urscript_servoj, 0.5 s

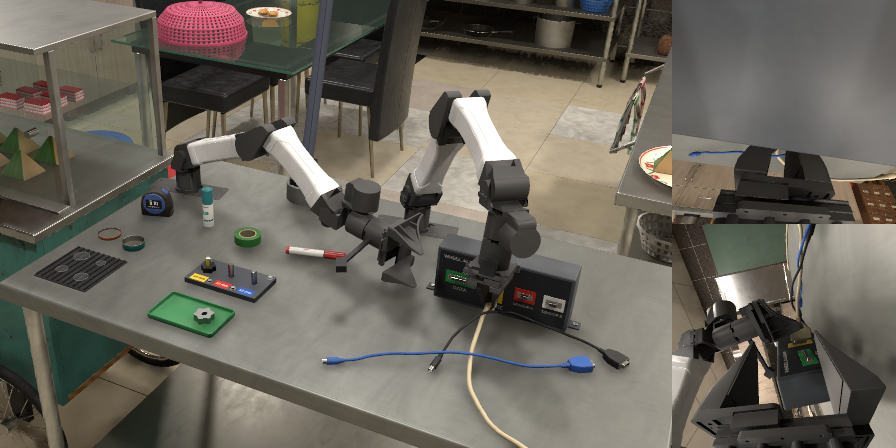R joints 66 68 56 -28 89 -91, 404 361 96, 40 91 -10, -2 -10 -99, 75. L joints -31 32 77 63 82 -40, 408 514 56, 18 -5 -98, 16 99 -2, 15. Camera 1704 572 887, -85 -24 -47, -29 96 3
servoj([1.1482, 1.1782, 0.9833, -0.4898, 1.5620, -1.5963]) # right
rq_move(0) # right
servoj([-0.5388, 0.5600, 1.3461, 1.1079, 1.4376, -0.6940]) # left
rq_move(204) # left

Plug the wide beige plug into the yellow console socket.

servoj([-0.5379, 0.5602, 1.3324, 1.1225, 1.4408, -0.6937]) # left
rq_move(238) # left
